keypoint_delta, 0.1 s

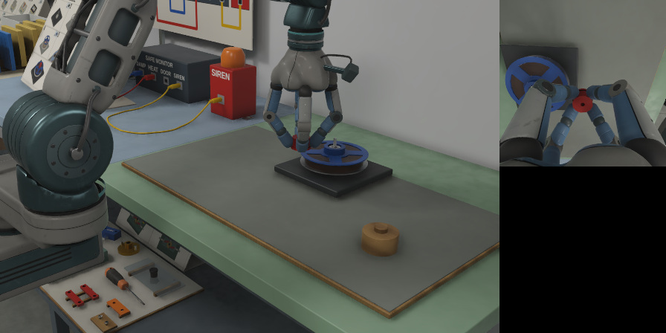R 92 353 987, 0 100 0, -100 0 3, 25, tips 0 -22 156, 21 0 157, 0 22 157, -22 0 157. Base. Camera 1308, 0 38 92, 100 0 0

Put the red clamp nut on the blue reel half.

R540493536484500508515500491t500513494i478500489m500479489r521500490 B500500500
